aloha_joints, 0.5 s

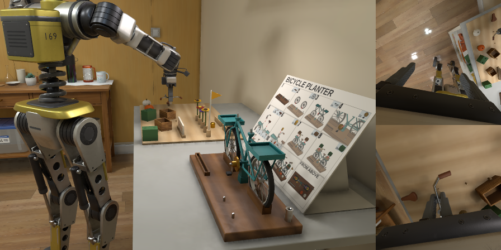R joints 60 18 -62 57 56 -87 85, 557 -155 69, 1 0 -100, -79 -61 -1, 12. L joints 122 53 -97 117 116 -98 65, 354 197 382, 0 0 -100, 0 -100 0, 110. Torso joints 484. Base. Camera -736 -938 404, 84 44 -30, 47 -88 1
[2.131, 0.918, -1.685, 2.040, 2.024, -1.713, 1.137, 1.00, 1.040, 0.309, -1.082, 0.994, 0.984, -1.524, 1.483, 0.10, 0.484, 0.000, 0.000, 0.000]

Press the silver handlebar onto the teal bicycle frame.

[2.130, 0.919, -1.685, 2.041, 2.024, -1.713, 1.136, 1.00, 0.976, 0.561, -1.065, 1.368, 1.051, -1.604, 1.579, 0.00, 0.485, 0.000, 0.000, 0.000]
